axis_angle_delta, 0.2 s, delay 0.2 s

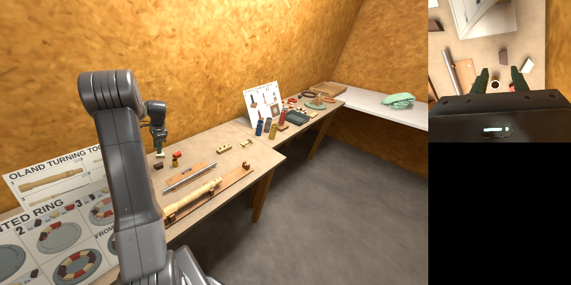R 600 -221 154, 9 19 -98, 99 -7 8, 44. Base. Camera -99 -54 689, 63 -49 -60, -61 -79 0

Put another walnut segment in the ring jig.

position: 1.8 -0.4 -7.7; rotation: 0.63 -0.02 -0.78 3.4
base: 0.0 0.0 0.0
